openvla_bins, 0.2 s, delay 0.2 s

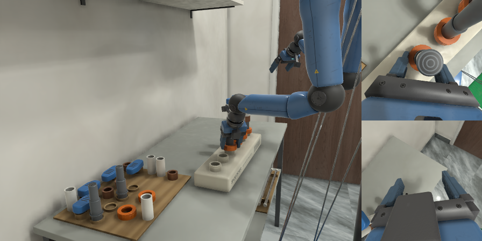R 542 -282 1576, -20 51 83, 94 -13 30, 94. L 211 103 1230, -3 74 67, 99 -8 13, 59. Base. Camera 542, -5 -96 -27

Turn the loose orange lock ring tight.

128 128 128 128 128 128 255 126 128 129 132 205 150 147 128 128 128
